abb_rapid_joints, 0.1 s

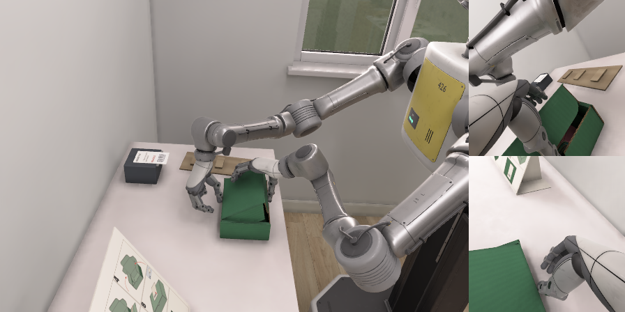R joints 55 6 -33 58 47 -86 10, 689 11 853, -48 -5 -87, 71 57 -42, 23, tips 15 30 134, 25 70 135, 7 69 135, -11 44 71. L joints 46 34 -79 116 -2 -66 75, 567 -33 896, 26 -14 -96, -84 45 -30, 104, tips 9 12 132, 25 -112 135, 6 -113 135, -11 -113 132. Torso joints 773. Base. Camera 658 918 1598, -2 -85 -53, -100 -1 6
T_ROB_R: MoveAbsJ [55.1,5.7,-33.1,58.5,47.5,-86.2,9.9], vmax, fine, tool0;
T_ROB_R: g_MoveTo 23.3;
T_ROB_R: Set_thumb [15.2,30.1,134.4];
T_ROB_R: Set_index [25.2,69.7,135.2];
T_ROB_R: Set_middle [7.1,69.4,135.1];
T_ROB_R: Set_ring [-10.6,43.6,71.2];
T_ROB_L: MoveAbsJ [46.2,33.8,-78.7,116.2,-1.6,-65.7,75.0], vmax, fine, tool0;
T_ROB_L: g_MoveTo 103.7;
T_ROB_L: Set_thumb [8.5,11.9,132.2];
T_ROB_L: Set_index [25.3,-112.1,134.6];
T_ROB_L: Set_middle [6.3,-112.7,135.4];
T_ROB_L: Set_ring [-11.5,-112.9,131.6];
Set_torso [773.3];
Set_base [0.0,0.0,0.0];

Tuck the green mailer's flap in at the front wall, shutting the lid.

T_ROB_R: MoveAbsJ [55.0,5.7,-33.1,58.7,47.4,-86.3,10.1], vmax, fine, tool0;
T_ROB_R: g_MoveTo 24.7;
T_ROB_R: Set_thumb [14.8,29.2,134.8];
T_ROB_R: Set_index [25.2,69.0,135.3];
T_ROB_R: Set_middle [7.1,69.0,135.1];
T_ROB_R: Set_ring [-10.6,43.5,70.9];
T_ROB_L: MoveAbsJ [46.6,34.3,-78.5,115.9,-0.6,-64.1,74.4], vmax, fine, tool0;
T_ROB_L: g_MoveTo 92.9;
T_ROB_L: Set_thumb [9.5,6.8,134.2];
T_ROB_L: Set_index [25.4,-111.9,134.7];
T_ROB_L: Set_middle [6.0,-112.7,134.9];
T_ROB_L: Set_ring [-11.4,-112.7,131.5];
